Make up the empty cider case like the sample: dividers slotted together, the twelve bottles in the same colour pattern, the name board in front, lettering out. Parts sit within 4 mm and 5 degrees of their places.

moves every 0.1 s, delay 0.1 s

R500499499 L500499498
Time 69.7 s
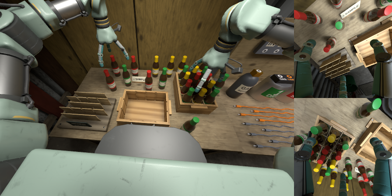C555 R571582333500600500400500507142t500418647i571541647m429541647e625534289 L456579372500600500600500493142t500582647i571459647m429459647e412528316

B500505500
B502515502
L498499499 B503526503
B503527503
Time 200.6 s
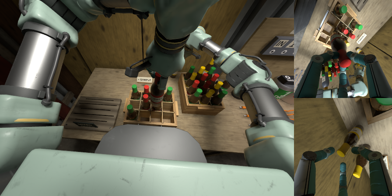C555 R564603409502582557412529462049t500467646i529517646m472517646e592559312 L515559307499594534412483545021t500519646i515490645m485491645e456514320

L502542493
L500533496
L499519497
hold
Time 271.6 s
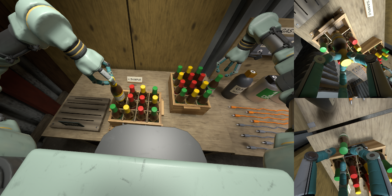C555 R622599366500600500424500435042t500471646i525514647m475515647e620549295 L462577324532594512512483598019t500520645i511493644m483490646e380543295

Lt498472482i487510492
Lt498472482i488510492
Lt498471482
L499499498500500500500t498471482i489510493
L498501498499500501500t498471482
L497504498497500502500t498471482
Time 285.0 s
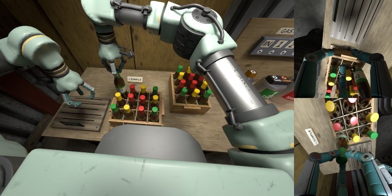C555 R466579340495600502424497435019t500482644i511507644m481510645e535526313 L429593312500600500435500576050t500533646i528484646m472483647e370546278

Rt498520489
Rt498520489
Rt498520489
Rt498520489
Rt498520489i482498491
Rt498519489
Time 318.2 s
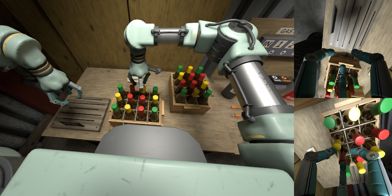C555 R496596337499600499424499435041t500471647i525514646m475514647e563533318 L414593314500600500435500576050t500533646i528484646m472483647e364546266

hold
hold
hold
hold
R502510500e498513502
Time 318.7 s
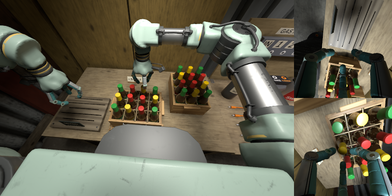C555 R499596340500600500424500435041t500471647i525514646m475514647e566534318 L414593314500600500435500576050t500533646i528484646m472483647e364546266

R502521502e497521503
R502529501e498526503
R501528501e496525503
R501519499e497519502
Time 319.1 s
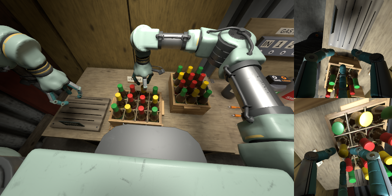C555 R499601340500600500424500435041t500471647i525514646m475514647e567539319 L414593314500600500435500576050t500533646i528484646m472483647e364546266

hold
hold
hold
hold
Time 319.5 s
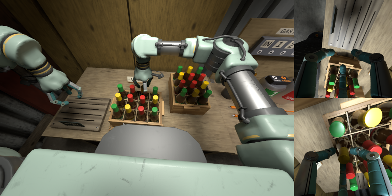C555 R499607340500600500424500435041t500471647i525514646m475514647e567543319 L414593314500600500435500576050t500533646i528484646m472483647e364546266

hold
R501499499t500508500i493496500m507496500
Rt500503499i497498499m504498499
Rt500513495i484491493m516491493
Rt500505500i496498500m504498500
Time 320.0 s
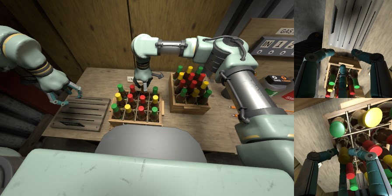C555 R499607340500600500424500435032t500476646i521512646m479512646e567543319 L414593314500600500435500576050t500533646i528484646m472483647e364546266

R501498499500500499500t500502502i502501502m499501502
Rt500497501i499501500m501500500
Rt500510494i484491491m516491491
Rt500521487i471483480m529483480
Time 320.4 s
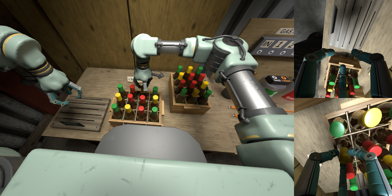C555 R499607341500600500424500435026t500479646i519511646m482511646e566543319 L414593314500600500435500576050t500533646i528484646m472483647e364546266

Rt500524486i467482475m533482475
Ri468484476m532484476
R501496498t500521487
R501492498
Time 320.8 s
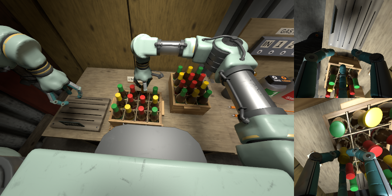C555 R499607340501600500424500435019t500484643i517508644m484508644e566543319 L414593314500600500435500576050t500533646i528484646m472483647e364546266

R501487498
R502482497t500520488
R502483497
R502487497
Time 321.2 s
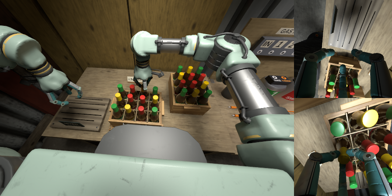C555 R499604340501600500424500435019t500484643i517508644m484508644e566541319 L414593314500600500435500576050t500533646i528484646m472483647e364546265

R501491498
R501494498
hold
hold
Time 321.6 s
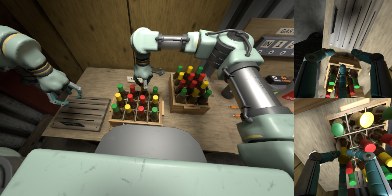C555 R499602340501600500424500435019t500484643i517508644m484508644e567539319 L414593314500600500435500576050t500533646i528484646m472483647e364546266

Ri467485476m532485476
hold
hold
R501502499499500501500
R501507500499500502500
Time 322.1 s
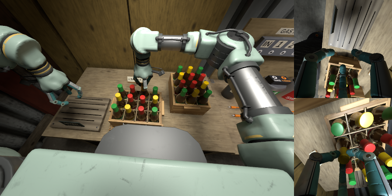C555 R499602340501600500424500435019t500484643i517508644m484508644e567539318 L414593314500600500435500576050t500533646i528484646m472483647e364546265

R501510500
R501510500
R501507499
R501504498
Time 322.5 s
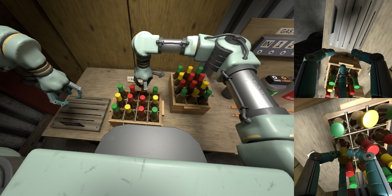C555 R499605340499600499424499435019t500484643i517508644m484508644e567542319 L414593314500600500435500576050t500533646i528484646m472483647e364546265

R501502498
R501501498
hold
hold
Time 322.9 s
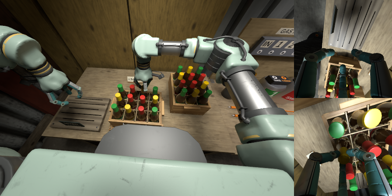C555 R499607340499600499424499435019t500484643i517508644m484508644e567544319 L414593314500600500435500576050t500533646i528484646m472483647e364546266

hold
R502506499t500510495i481492490m518492490
R502511499t500499500i499500500m501500500
R502506499t500498500i501501500m499501500
R502497500t500497500i502501500m498501500
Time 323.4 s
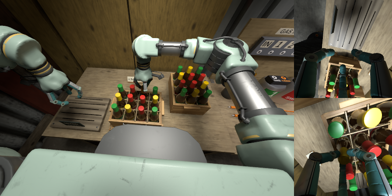C555 R499608340499600499424499435022t500483643i518509645m482509645e567544319 L414593314500600500435500576050t500533646i528484646m472483647e364546266

R502480500t500496500i502501500m498501500
R502466499i502501500m498501500
R504460496i502501500
R507462491
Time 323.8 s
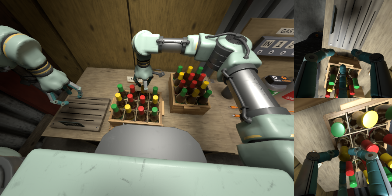C555 R500603340499600499424499435029t500479643i521511645m479511645e567541318 L414593314500600500435500576050t500533646i528484646m472483647e364546265

R517474480t500498501i502502500m498502500
R527487468t500495503i502502501m497503501
R535498459t500494503i502502501
R537503457500501499500t500495502i502502501m498502501
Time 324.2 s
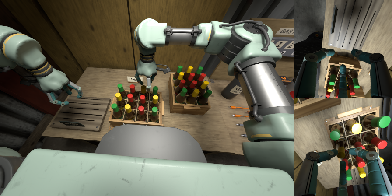C555 R505595334499600499424499435035t500476645i523512646m477513646e572534317 L414593314500600500435500576050t500533646i528484646m472483647e364546266

R532503462t500497501
R524502469500500499500
R515501480t500499500m499501500
Rt500499500
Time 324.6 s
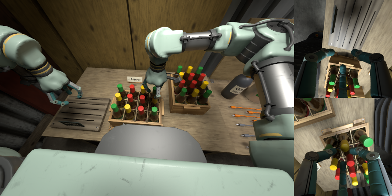C555 R514596323499600500424500435040t500472646i525514646m476514646e583532315 L414593314500600500435500576050t500533646i528484646m472483647e364546266

R504499496500500500500
R502499499
R501499499
hold
R501505499
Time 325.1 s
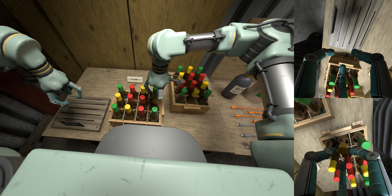C555 R515596321500600500424500435041t500471646i525514646m475514646e585531314 L414593314500600500435500576050t500533646i528484646m472483647e364546266

R501516500
R501525500
R501529500
R501524499
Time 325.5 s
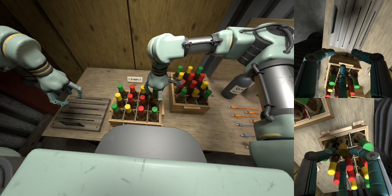C555 R515600322500600500424500435041t500471646i525514646m475514646e585535315 L414593314500600500435500576050t500533646i528484646m472483647e364546266

R501515499
hold
hold
hold
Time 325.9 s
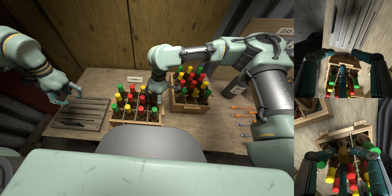C555 R515607322500600500424500435041t500471646i525514646m475514646e585540315 L414593314500600500435500576050t500533646i528484646m472483647e364546266

hold
Rt500508500i493497500m507496500 Lt500498499i497502499m503502499
Rt500503499i497499499m503498499 Lt500488496i485509494m515509494
Rt500512495i485491493m515491493 Lt500497499i496502499m504503499
Rt500504500i497498500m504498500 Lt500487496i485509494m515509494
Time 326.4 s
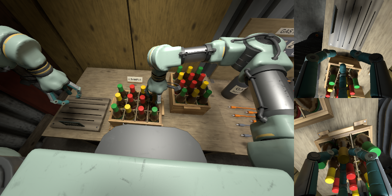C555 R515607322500600500424500435032t500476646i521512646m479512646e585540315 L414593314500600500435500576034t500527644i521488644m479488644e364546266

Rt500501502m501500502 Lt500503502i505497503m494497503
Rt500501500i496498499m504499499 Lt500496500i494504499m506503499
Rt500513493i481489489m518489489 Lt500507503i509495504m491495504
Rt500523485i470483477m530483477
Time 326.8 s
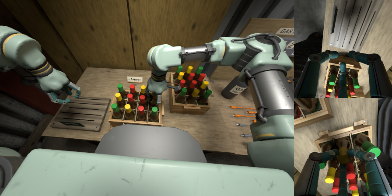C555 R515607322500600500424500435024t500480645i518510645m483510645e585540315 L414593314500600500435500576028t500524645i518490644m482489644e364546266

Rt500523486i469483477m530483477
hold
R501496498 L510498501
R501492498i471484478e499499500 L526499504
